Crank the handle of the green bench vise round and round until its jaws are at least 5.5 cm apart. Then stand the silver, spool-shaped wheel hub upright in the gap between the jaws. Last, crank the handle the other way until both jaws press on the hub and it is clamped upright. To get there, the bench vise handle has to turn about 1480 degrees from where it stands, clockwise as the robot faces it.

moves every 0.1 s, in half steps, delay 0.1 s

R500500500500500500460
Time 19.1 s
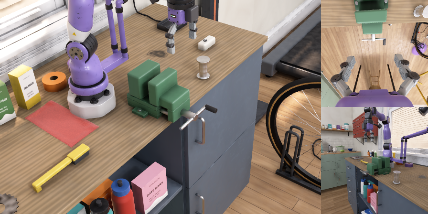C538 R504642499500600500564500577082

R503512500500498500460
R510532498500492500460
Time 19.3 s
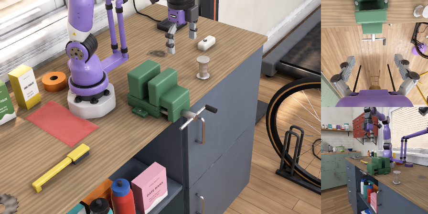C538 R504642499500600500563500577082

R521556497500474500500
R530578497500452500500
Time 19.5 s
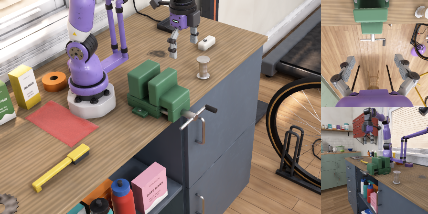C538 R506647498500600500559500581082

R531570495500430500500
R528542495500410497500
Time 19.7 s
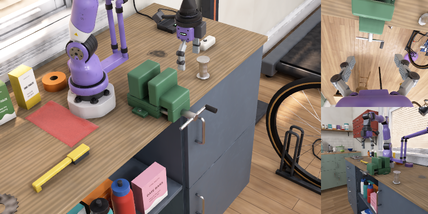C538 R509656498499600500540500592079

R524524497500400497467
R522518496500398500500
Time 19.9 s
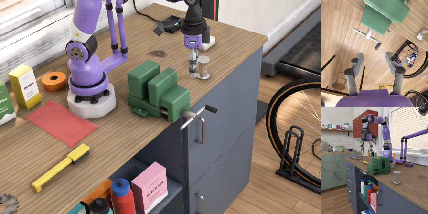C538 R512660498500600500505500600045

R522516496500398500500
R521516497498400499500
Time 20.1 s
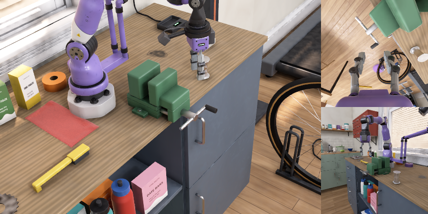C538 R515661497499600500466499594042

R523516499498398499500
R524516497500398500500
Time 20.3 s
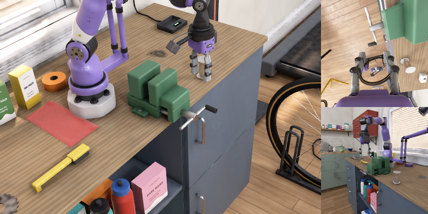C538 R517663497500600500433500574040

R521518497500398500500
R521520497501398498500
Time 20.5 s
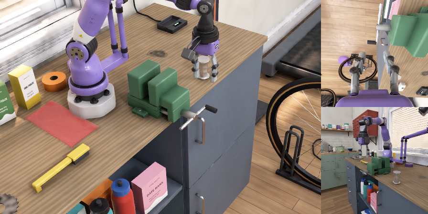C538 R520665496499600500410500543040

R524526497503398500500
R521534497504398501500
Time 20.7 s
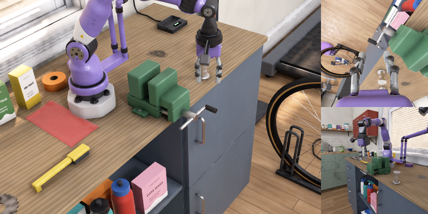C538 R522668496500600500400500505040

R520548499510398501500
R521564497516400500500
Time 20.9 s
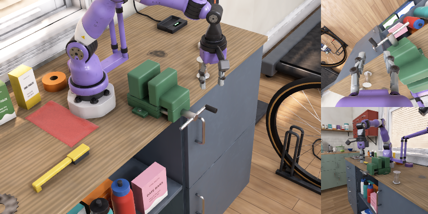C538 R525672496498600503406499466040

R516582500514420499500
R508596507511448499500
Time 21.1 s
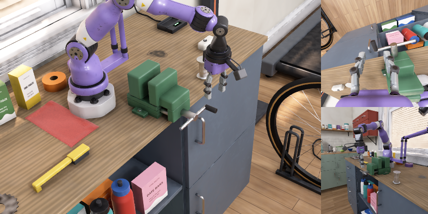C538 R527680496496600508424502435040

R501584508508474499500
R498560506
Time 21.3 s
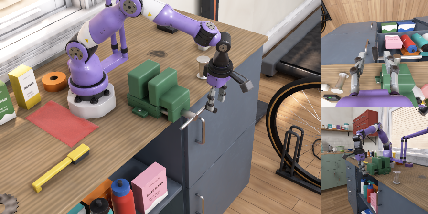C538 R527691497494599511435504424040

R497534503
R499512502500500500500
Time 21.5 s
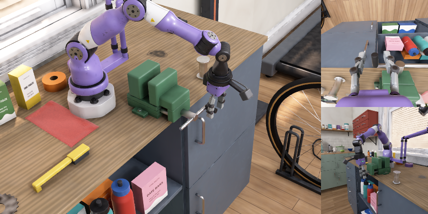C538 R527696497494599512436505423040

hold
R500500500
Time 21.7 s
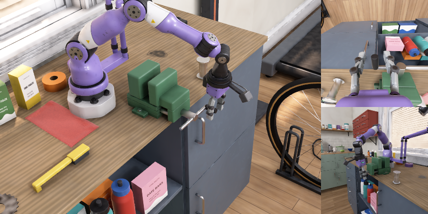C538 R527697497494599512437505423040

R500500500500500500470
hold
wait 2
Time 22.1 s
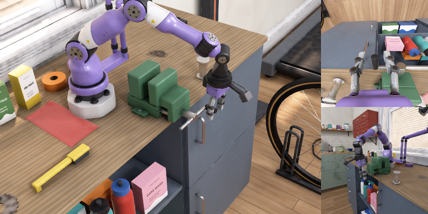C538 R527697497494599512437505423040

hold
hold
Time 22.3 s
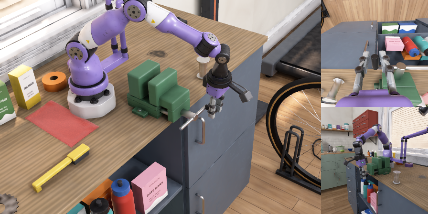C538 R527697497494599512437505423016

hold
R500496500500500497494
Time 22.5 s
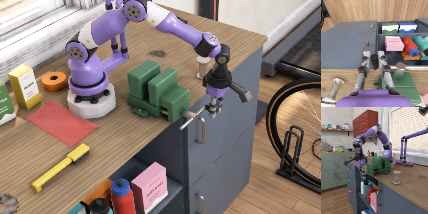C538 R527697497494599512437505423015

R498488499500500494500
R494464492498500493500
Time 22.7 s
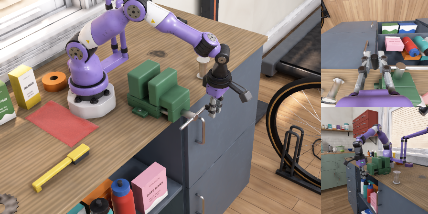C538 R527697497495599512437506423015

R486434482497502495500
R474430463495500496500
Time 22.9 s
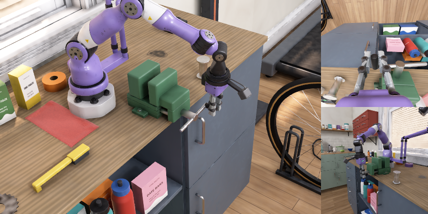C538 R527693497498599512437508423016

R460442449497500497500
R446472431498500499505
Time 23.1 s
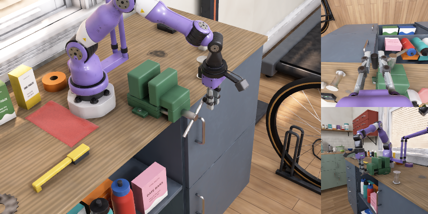C538 R524685493500599510437508423015

R437510418500500500492
R441538424503500503504
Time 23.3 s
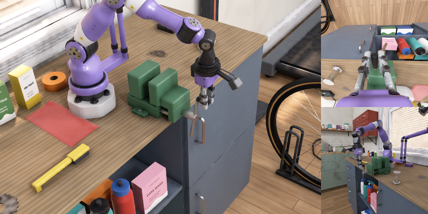C538 R518681486502599511437509423016

R454550441505500507500
R475566468505498510500
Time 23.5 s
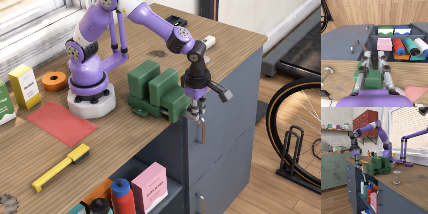C538 R512685478502599513437511423016

R497586492507496514500
R514600515507490514500
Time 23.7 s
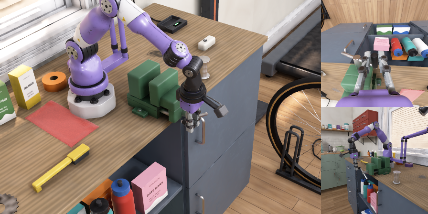C538 R509692474499599515437511423016

R531602535508482507500
R548570555505482504500
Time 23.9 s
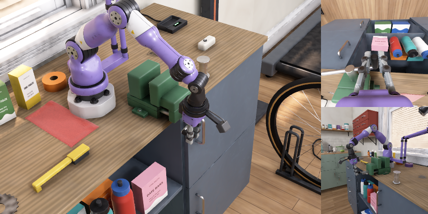C538 R509703474492598517438509422016

R560526568498490506500
R566490579492500503500
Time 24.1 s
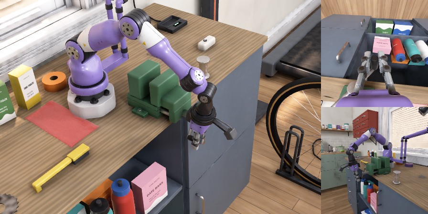C538 R514711480489598519443510418016

R566464579490510499500
R551446558491514495500
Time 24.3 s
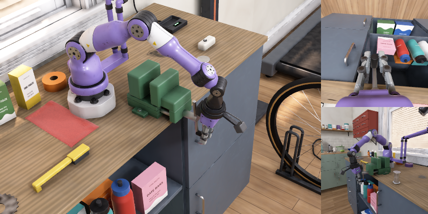C538 R521711488487598516443506418016

R529434531494512489500
R508418507495508485500
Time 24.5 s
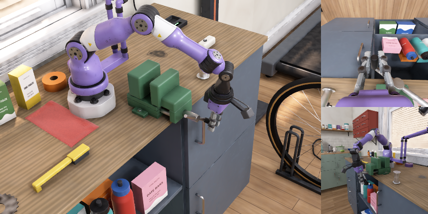C538 R527705494489599513439503421016

R492396485495502485500
R472402462495500490500
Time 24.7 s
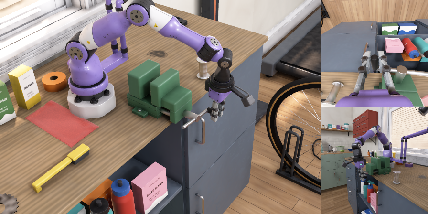C538 R528697496496599511437506423016

R458430445497500495500
R447470433
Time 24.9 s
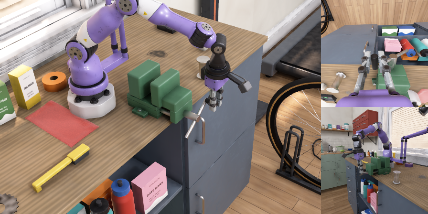C538 R526686492500600510437508423015

R437508418500500500500
R440536423503500503500
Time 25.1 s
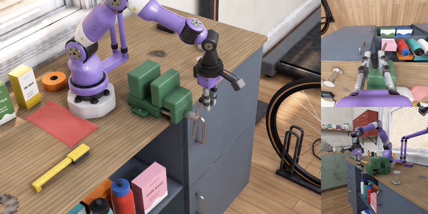C538 R520681485502600510437509423016

R454548441506500505500
R474564466506498511500
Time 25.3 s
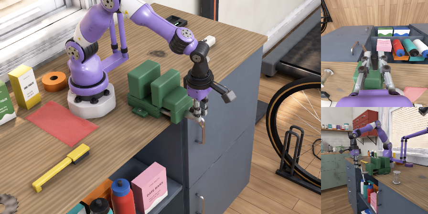C538 R513685477502599512437510423016

R495586490507496514500
R515600513507490514500
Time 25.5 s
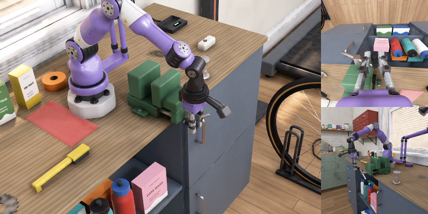C538 R510692473498599515437511423016

R531600535508482507500
R548570555505482504500
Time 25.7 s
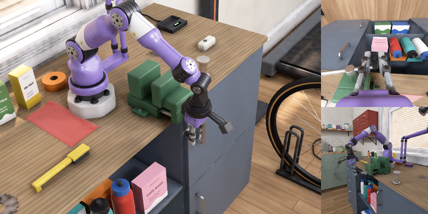C538 R511703473492598517438509422016

R560528568498490506500
R567492578492500503500
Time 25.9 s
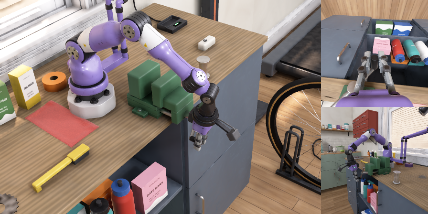C538 R516711478489598519443510418017

R566466579489510501500
R549448559491514495500
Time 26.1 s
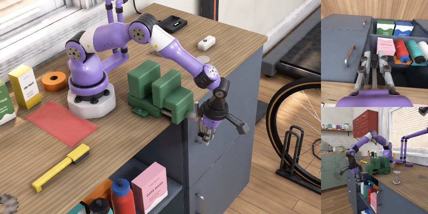C538 R523711487487598516443506418016

R528436532495512488500
R508418507495506485500
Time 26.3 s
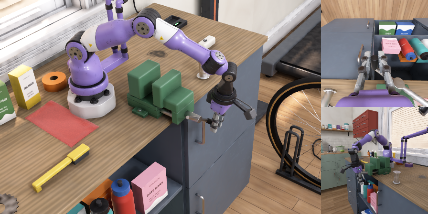C538 R528705493488599513439503421016

R491396486493502486500
R472402462495502490500
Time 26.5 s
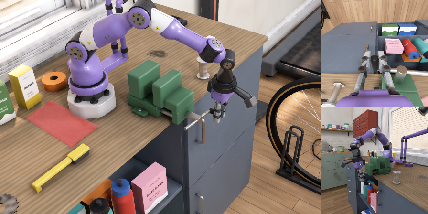C538 R530697495495599511437506423015

R461430447497500495500
R449466434500500497500
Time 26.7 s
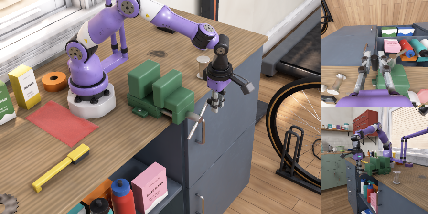C538 R527686491500600509436507423015

R438504419
R438526422503500503500
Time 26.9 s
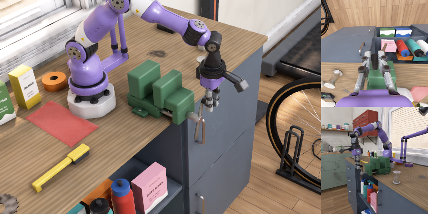C538 R522682484502600510437508423015

R452540439505500507500
R474568463506498511500
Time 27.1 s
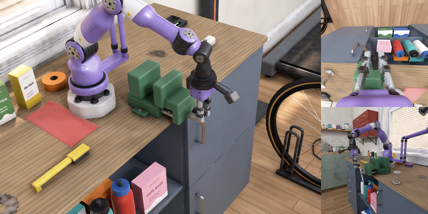C538 R515685475502599511437510423016

R494584489507496514500
R515594513508490512500
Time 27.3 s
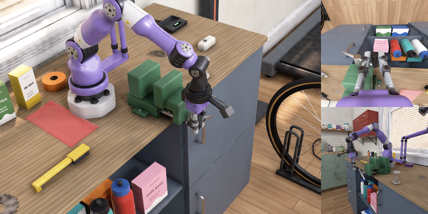C538 R512692471498599514437510423016

R531598535509482508500
R549578556505482504500
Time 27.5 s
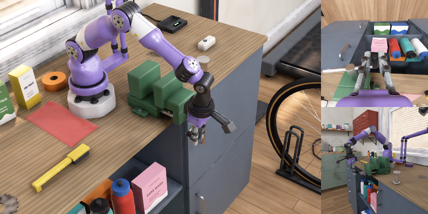C538 R512702471491598517438508422016

R560536571496490505500
R566488576492500503500
